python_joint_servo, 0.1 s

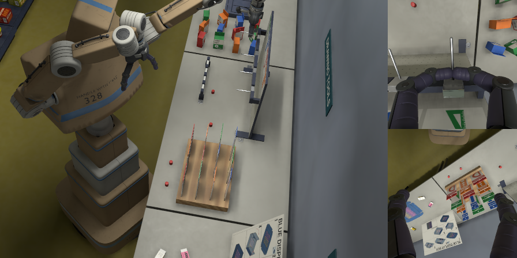R joints 156 -18 -124 50 63 107 -152, 253 50 538, 9 0 -100, 0 100 0, 126, tips 0 -74 146, 0 74 147. L joints 146 47 109 52 52 65 99, 225 740 298, -1 0 -100, -59 81 1, 0, tips 0 7 129, 0 -6 131. Torso joints 578. Base. Camera 1072 -618 1729, -37 45 -82, 70 71 7
right.servo_j([2.719, -0.318, -2.166, 0.876, 1.094, 1.872, -2.652])
right.gripper.move(0.126)
right.move_thumb(0.000, -0.074, 0.146)
right.move_index(0.000, 0.074, 0.147)
left.servo_j([2.542, 0.825, 1.901, 0.913, 0.913, 1.135, 1.729])
left.gripper.move(0.000)
left.move_thumb(0.000, 0.007, 0.129)
left.move_index(0.000, -0.006, 0.131)
torso.move(0.578)
base.move(0.000, 0.000, 0.000)

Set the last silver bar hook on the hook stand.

right.servo_j([2.720, -0.315, -2.166, 0.881, 1.097, 1.871, -2.650])
left.servo_j([2.513, 0.873, 1.980, 0.829, 0.868, 1.179, 1.731])
left.gripper.move(0.001)
left.move_thumb(0.000, -0.006, 0.119)
left.move_index(0.000, 0.016, 0.113)
